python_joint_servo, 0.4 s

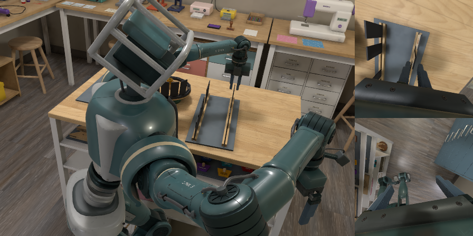R joints -7 120 25 116 -56 91 -145, 343 -337 254, 0 0 -100, 0 -100 0, 110. L joints 91 44 -80 47 -96 97 63, 586 439 124, 1 0 -100, 87 -50 1, 19. Torso joints 312. Base. Camera -115 -772 835, 28 78 -55, 95 -29 7
right.servo_j([-0.114, 2.092, 0.434, 2.024, -0.979, 1.587, -2.537])
right.gripper.move(0.110)
left.servo_j([1.584, 0.775, -1.404, 0.824, -1.681, 1.694, 1.095])
left.gripper.move(0.019)
torso.move(0.312)
base.move(0.000, 0.000, 0.000)

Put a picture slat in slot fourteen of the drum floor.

left.servo_j([1.520, 0.766, -1.415, 0.819, -1.691, 1.632, 1.099])
